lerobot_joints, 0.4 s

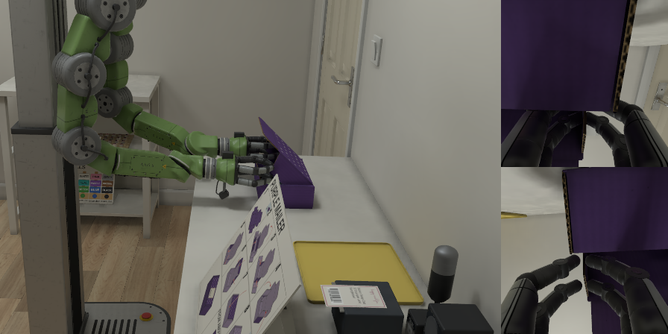R joints -31 -25 8 92 -98 -42 36, 504 -109 106, 100 -6 -2, 6 100 3, 6, tips 19 -12 144, 18 9 144, -18 10 144, -18 -11 144. L joints -25 -15 3 89 -106 -34 39, 551 100 107, 100 2 -1, -2 100 -4, 0, tips 18 5 145, 18 -6 146, -18 -7 145, -18 5 146. Torso joints 744. Base. Camera 280 -1648 689, 10 93 -34, 99 -9 5
{"right_j1.pos": -30.7, "right_j2.pos": -24.7, "right_j3.pos": 7.6, "right_j4.pos": 92.3, "right_j5.pos": -97.8, "right_j6.pos": -41.9, "right_j7.pos": 36.4, "right_grip.pos": 5, "right_thumb_x.pos": 18.6, "right_thumb_y.pos": -12.4, "right_thumb_z.pos": 144.0, "right_index_x.pos": 18.4, "right_index_y.pos": 9.3, "right_index_z.pos": 143.6, "right_middle_x.pos": -18.4, "right_middle_y.pos": 10.2, "right_middle_z.pos": 143.7, "right_ring_x.pos": -18.4, "right_ring_y.pos": -11.4, "right_ring_z.pos": 143.8, "left_j1.pos": -25.0, "left_j2.pos": -15.2, "left_j3.pos": 2.5, "left_j4.pos": 89.2, "left_j5.pos": -106.1, "left_j6.pos": -33.6, "left_j7.pos": 38.6, "left_grip.pos": 0, "left_thumb_x.pos": 18.0, "left_thumb_y.pos": 5.4, "left_thumb_z.pos": 145.5, "left_index_x.pos": 18.4, "left_index_y.pos": -6.4, "left_index_z.pos": 145.7, "left_middle_x.pos": -18.4, "left_middle_y.pos": -7.0, "left_middle_z.pos": 145.4, "left_ring_x.pos": -18.4, "left_ring_y.pos": 4.9, "left_ring_z.pos": 145.5, "t1.pos": 743.7, "forward.pos": 0.0, "left.pos": 0.0, "turn_left.pos": 0.0}

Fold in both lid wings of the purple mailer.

{"right_j1.pos": -23.2, "right_j2.pos": -35.1, "right_j3.pos": 16.6, "right_j4.pos": 99.9, "right_j5.pos": -74.3, "right_j6.pos": -37.3, "right_j7.pos": 7.3, "right_grip.pos": 22, "right_thumb_x.pos": 18.6, "right_thumb_y.pos": -24.0, "right_thumb_z.pos": 145.8, "right_index_x.pos": 18.4, "right_index_y.pos": 24.0, "right_index_z.pos": 145.7, "right_middle_x.pos": -18.4, "right_middle_y.pos": 24.7, "right_middle_z.pos": 145.9, "right_ring_x.pos": -18.4, "right_ring_y.pos": -24.0, "right_ring_z.pos": 145.6, "left_j1.pos": -25.1, "left_j2.pos": -15.0, "left_j3.pos": 2.4, "left_j4.pos": 89.0, "left_j5.pos": -106.1, "left_j6.pos": -33.8, "left_j7.pos": 38.7, "left_grip.pos": 0, "left_thumb_x.pos": 18.2, "left_thumb_y.pos": -25.5, "left_thumb_z.pos": 123.3, "left_index_x.pos": 18.4, "left_index_y.pos": 36.7, "left_index_z.pos": 111.5, "left_middle_x.pos": -18.4, "left_middle_y.pos": 35.1, "left_middle_z.pos": 111.2, "left_ring_x.pos": -18.4, "left_ring_y.pos": -36.2, "left_ring_z.pos": 112.5, "t1.pos": 743.7, "forward.pos": -0.1, "left.pos": 0.1, "turn_left.pos": 0.0}
